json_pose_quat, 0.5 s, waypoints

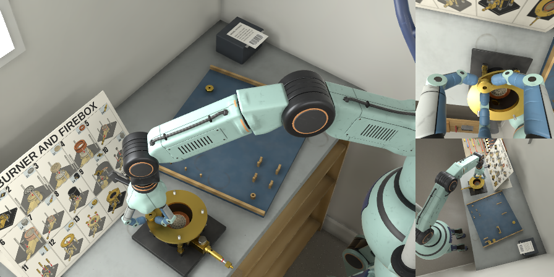R 469 466 96, 0 0 -100, -35 -94 0, 27, tips 0 -22 132, 19 11 132, -19 10 133. Base. Camera -48 901 1229, 39 -49 -78, -79 -61 0
{"arm": {"position": [0.469, 0.466, 0.096], "rotation": [0.000, -0.984, 0.178, 0.001], "gripper": 0.027, "thumb": [0.000, -0.022, 0.132], "index": [0.019, 0.011, 0.132], "middle": [-0.019, 0.010, 0.133]}, "base": [0.000, 0.000, 0.000]}

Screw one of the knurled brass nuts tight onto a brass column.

{"arm": {"rotation": [-0.001, -0.920, -0.392, 0.001], "thumb": [0.000, -0.021, 0.132], "index": [0.018, 0.010, 0.132], "middle": [-0.018, 0.010, 0.132]}}
